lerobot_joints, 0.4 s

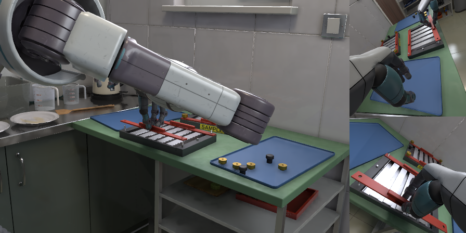R joints 88 34 -80 133 29 -97 82, 552 24 83, 1 1 -100, 99 12 1, 7, tips 22 44 153, 31 71 155, 6 73 155. L joints 88 80 -63 105 112 -63 -49, 627 422 164, 0 0 -100, -41 91 0, 35, tips 21 -30 154, 30 -85 154, 5 -86 154. Torso joints 435. Base. Camera -315 -945 477, 69 67 -27, 71 -71 2
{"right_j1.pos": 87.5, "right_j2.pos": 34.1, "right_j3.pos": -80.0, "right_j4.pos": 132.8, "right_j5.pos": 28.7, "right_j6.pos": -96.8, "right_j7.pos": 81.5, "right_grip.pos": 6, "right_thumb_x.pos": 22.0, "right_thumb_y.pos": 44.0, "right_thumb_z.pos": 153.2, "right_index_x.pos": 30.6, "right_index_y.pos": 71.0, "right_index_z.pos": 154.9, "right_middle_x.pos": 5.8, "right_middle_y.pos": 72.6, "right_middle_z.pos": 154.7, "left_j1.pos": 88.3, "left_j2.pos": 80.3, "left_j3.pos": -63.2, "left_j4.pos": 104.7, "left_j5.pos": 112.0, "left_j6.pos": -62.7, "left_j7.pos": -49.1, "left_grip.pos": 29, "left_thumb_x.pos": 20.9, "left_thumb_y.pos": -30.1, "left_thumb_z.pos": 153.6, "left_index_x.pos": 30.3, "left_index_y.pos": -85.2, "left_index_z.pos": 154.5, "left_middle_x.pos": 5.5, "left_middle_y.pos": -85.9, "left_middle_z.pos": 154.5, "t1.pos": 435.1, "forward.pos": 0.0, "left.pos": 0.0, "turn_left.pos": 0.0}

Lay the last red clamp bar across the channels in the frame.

{"right_j1.pos": 87.2, "right_j2.pos": 34.6, "right_j3.pos": -82.3, "right_j4.pos": 133.0, "right_j5.pos": 25.1, "right_j6.pos": -95.2, "right_j7.pos": 81.5, "right_grip.pos": 0, "right_thumb_x.pos": 23.1, "right_thumb_y.pos": 63.6, "right_thumb_z.pos": 146.5, "right_index_x.pos": 29.7, "right_index_y.pos": 57.4, "right_index_z.pos": 149.8, "right_middle_x.pos": 6.2, "right_middle_y.pos": 64.1, "right_middle_z.pos": 150.8, "left_j1.pos": 88.2, "left_j2.pos": 80.3, "left_j3.pos": -63.2, "left_j4.pos": 104.7, "left_j5.pos": 112.0, "left_j6.pos": -62.7, "left_j7.pos": -49.1, "left_grip.pos": 29, "left_thumb_x.pos": 21.0, "left_thumb_y.pos": -30.1, "left_thumb_z.pos": 153.6, "left_index_x.pos": 30.3, "left_index_y.pos": -84.5, "left_index_z.pos": 154.9, "left_middle_x.pos": 5.5, "left_middle_y.pos": -85.3, "left_middle_z.pos": 154.4, "t1.pos": 435.3, "forward.pos": -0.1, "left.pos": 0.0, "turn_left.pos": 0.0}
